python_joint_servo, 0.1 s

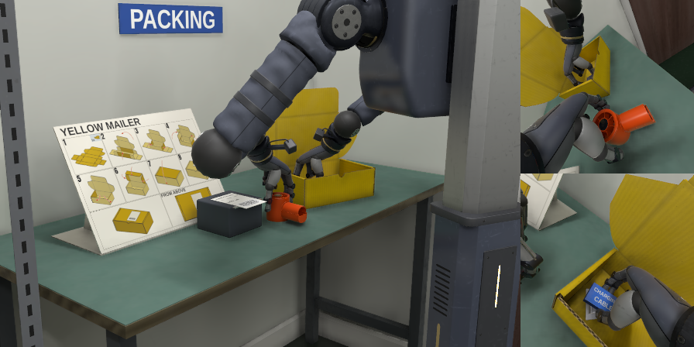R joints 77 16 -124 87 28 -37 93, 532 8 35, -3 8 -100, 91 41 0, 34, tips 16 22 124, 24 71 125, 6 71 125, -10 43 56, -22 42 51. L joints 8 42 -34 110 54 -57 -25, 416 159 44, 0 0 -100, -52 85 0, 78, tips 15 0 124, 24 -93 125, 6 -94 126, -10 -40 66, -22 -39 59. Torso joints 758. Base. Camera -951 845 486, 88 -41 -23, -42 -91 0
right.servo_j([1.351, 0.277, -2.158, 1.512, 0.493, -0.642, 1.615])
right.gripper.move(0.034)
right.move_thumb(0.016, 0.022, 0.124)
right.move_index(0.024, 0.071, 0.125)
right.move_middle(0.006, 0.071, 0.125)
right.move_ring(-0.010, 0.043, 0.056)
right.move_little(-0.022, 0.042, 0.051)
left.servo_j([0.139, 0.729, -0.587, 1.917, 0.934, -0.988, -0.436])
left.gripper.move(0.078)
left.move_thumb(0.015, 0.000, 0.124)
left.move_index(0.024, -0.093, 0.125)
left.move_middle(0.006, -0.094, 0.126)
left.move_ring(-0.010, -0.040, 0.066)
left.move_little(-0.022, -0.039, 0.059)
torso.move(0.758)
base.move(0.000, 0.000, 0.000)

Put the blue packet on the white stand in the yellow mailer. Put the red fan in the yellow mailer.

right.servo_j([1.351, 0.278, -2.158, 1.514, 0.492, -0.643, 1.615])
right.gripper.move(0.020)
right.move_thumb(0.017, 0.035, 0.122)
right.move_index(0.023, 0.065, 0.124)
right.move_middle(0.007, 0.066, 0.124)
right.move_ring(-0.011, 0.042, 0.056)
left.servo_j([0.139, 0.729, -0.586, 1.919, 0.933, -0.988, -0.435])
left.gripper.move(0.071)
left.move_thumb(0.015, -0.005, 0.124)
left.move_index(0.024, -0.088, 0.125)
left.move_middle(0.006, -0.089, 0.126)
left.move_little(-0.021, -0.039, 0.059)
